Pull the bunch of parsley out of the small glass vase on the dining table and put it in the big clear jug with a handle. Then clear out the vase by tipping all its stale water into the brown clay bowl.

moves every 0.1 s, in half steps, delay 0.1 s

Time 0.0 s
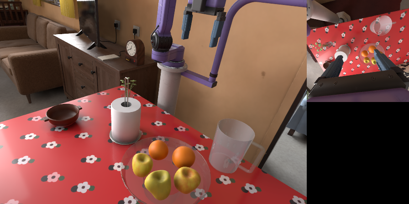C530 R538533404500600500571500429094e515477467

hold
R495504507500498500500
R485510513500494500500
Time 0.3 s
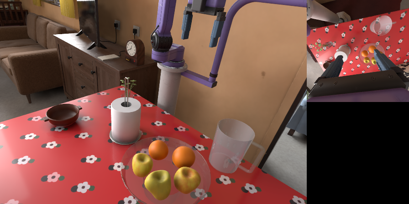C530 R538533404500600500571500429094e515477467

R468522529500490498500
R452536546500484496500
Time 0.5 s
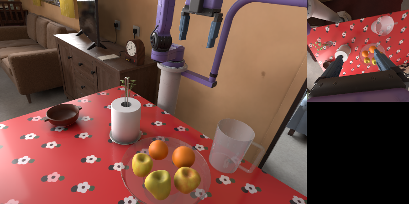C530 R536535406500600500573500431094e514477469

R439546558500480496500
R431550564500478498500
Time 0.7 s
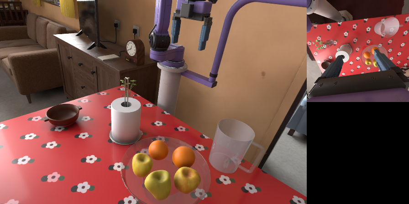C530 R530540412502600500577498436094e511477475

R429552564500480498500
R429554560500482498500
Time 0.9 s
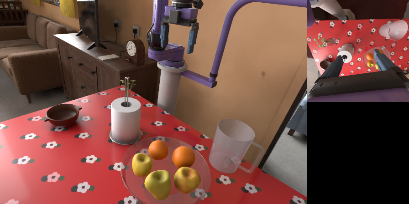C530 R522545419503600499582497443094e508477483

R427554561500484498500
R425554559500486498500
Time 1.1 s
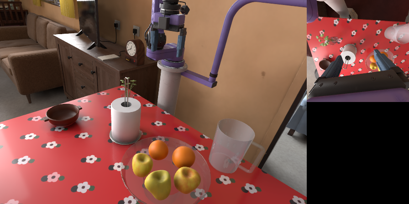C530 R514552426504600499586496449094e505478490

R423556555500488500500
R424558553500490500500
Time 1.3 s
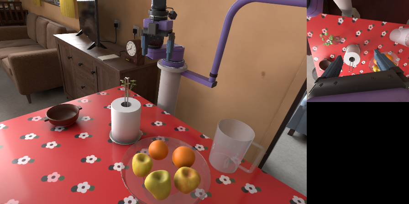C530 R506558432505600499588495453094e505478495

R424560551500492500500
R422560547
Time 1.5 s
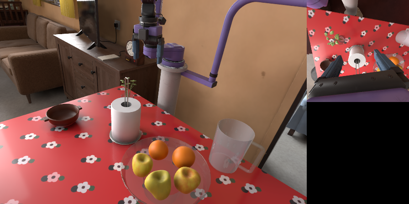C530 R497564438505600499590495456094e505478498

R424560551500494500500
R429562556500492500491e471494488
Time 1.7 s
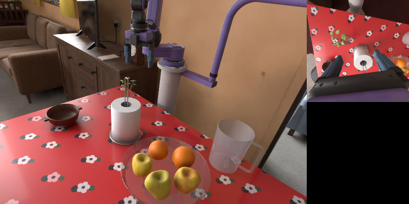C530 R489571444506600499590495458094e505478498

R441560563500488500500e462496497
R456554570500480500488e464502507
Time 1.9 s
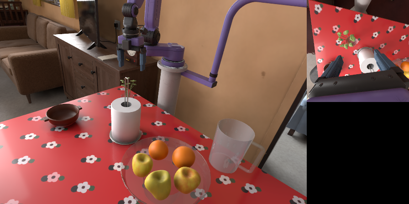C530 R481578450506600500592494461092e502477496

R471542563500480498500e477502510
R490526545500484498500e491502511
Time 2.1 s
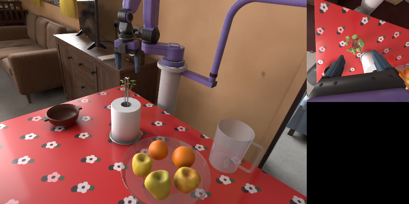C530 R477584458507600500595493469082e497477497

R498512526500490500500
hold
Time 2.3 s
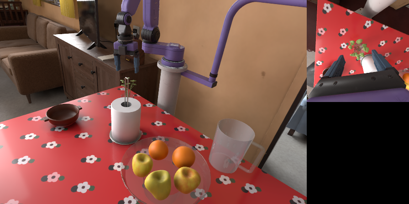C530 R477586463508600500596492474082e496477498

hold
R500500500500500500500
R502508500
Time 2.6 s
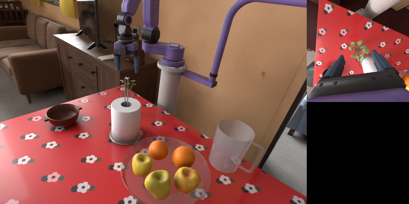C530 R477586463508600500596493475082e496477499

R504518498
R506532497500500502500
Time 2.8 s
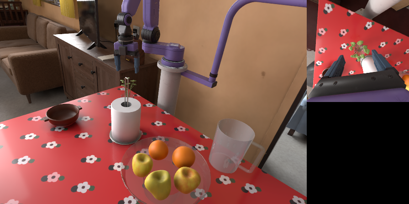C530 R477587463508600500596493475082e496477498

R508546497
R506550497
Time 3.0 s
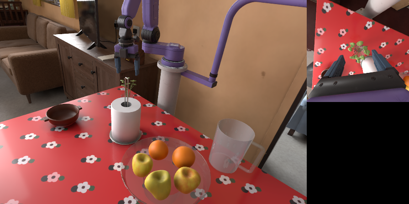C530 R477591463507600500596493475082e494478495

R504546500502500500496
R502534500
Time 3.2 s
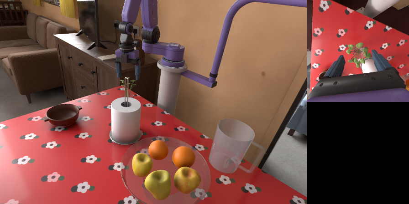C530 R478596462507600500597494475082e490480489

R500522500
R500510500
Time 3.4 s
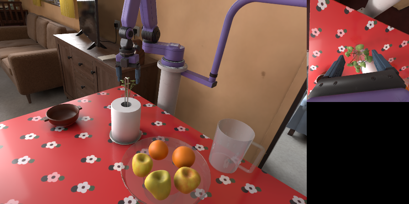C530 R478600462507600501597494475082e488481485

hold
R500500500500500500496
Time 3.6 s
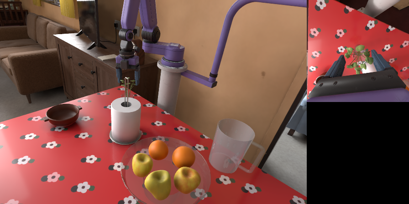C530 R478602462507600501597494475078e487482483

hold
R500500500500500500496
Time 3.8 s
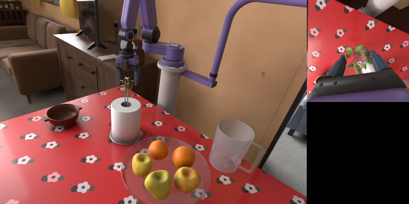C530 R478602462507600501597494475074e487482483

hold
R500500500500500500496
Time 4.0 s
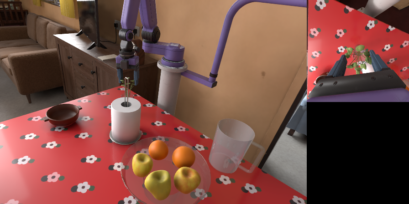C530 R478602462507600501597494475070e487482483

hold
R500500500500500500496
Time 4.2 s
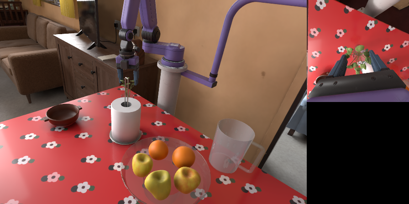C530 R478602462507600501597494475067e487482483

hold
R500500500500500500496
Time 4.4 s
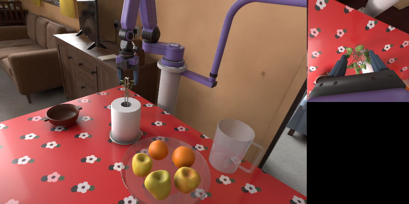C530 R478602462507600501597494475066e487482483

R500500500500500500505
hold
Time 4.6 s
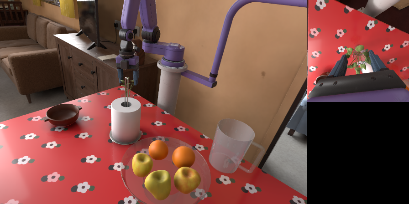C530 R478602462507600501597494475065e487482483

R500500500500500500505
hold
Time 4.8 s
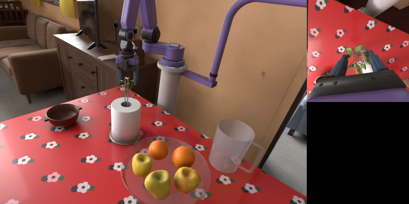C530 R478602462507600501597494475064e487482483

hold
R500486502
R500468504500500500505
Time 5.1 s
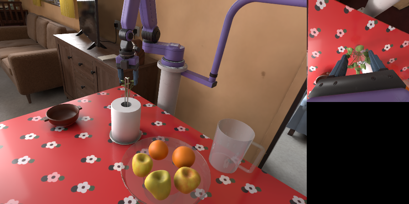C530 R478602462507600501597494475063e487482483

R501444508
R501422512
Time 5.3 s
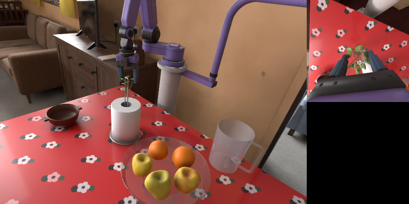C530 R478598463507600501597494475063e489480487

R499406514
R503400510502500500500
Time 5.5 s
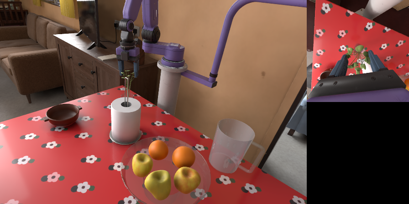C530 R479590464507600501597494475062e495478497

R519406492506500499500
R540420472508500499500
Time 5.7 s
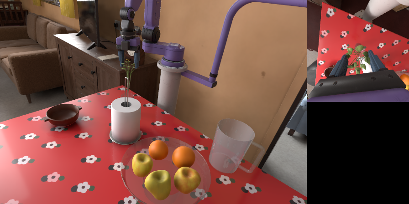C530 R479579465506600501597494475062e501477508

R560446453508500499500
R575470439506500499500
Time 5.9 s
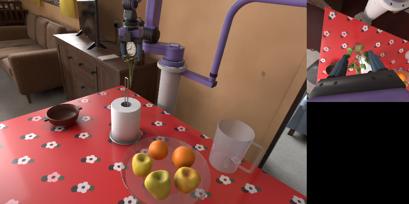C530 R483570463506600504597495474062e504478512

R581482435506500499500
R583486435
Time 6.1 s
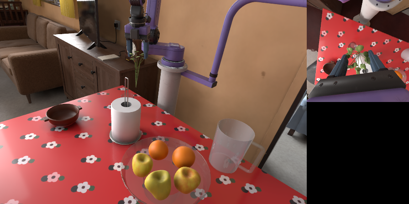C530 R491566456506600506597496474062e502478510

R585488434504500498500
R585490434506500497500
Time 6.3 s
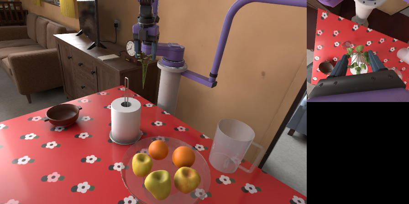C530 R499564449506600508597497474062e501478505

R584490432
R585488434504500500500
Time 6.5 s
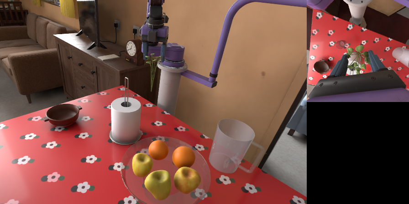C530 R508563442506599510597497474062e500477496

R583488435506500499500
R583488435
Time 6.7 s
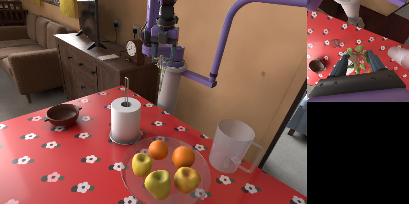C530 R518562434506599512597497474062e502477487

R583488435504500498500
R583488435504500498500
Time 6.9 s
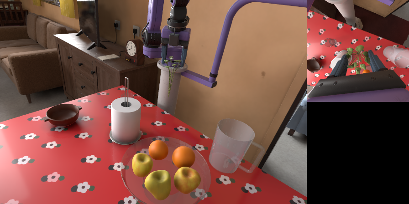C530 R527560427506599514597498474062e505477478

R581488435504500500500
R581488435504500500500
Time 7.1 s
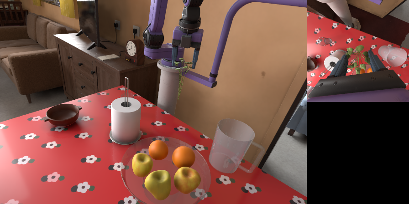C530 R536559419507598516597498474062e509478469

R583490435504500500500
R581490435504500500500
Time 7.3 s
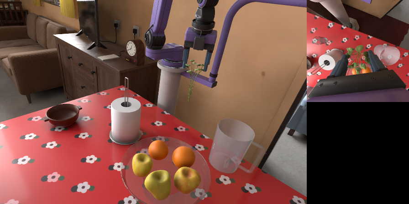C530 R545558412506598518597498474062e515480460

R581488435504500500500
R581488437504500500500
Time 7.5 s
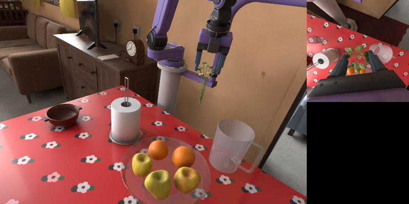C530 R554556405506598520597499474062e521482452

R583488437504500500500
R581490437504500500500
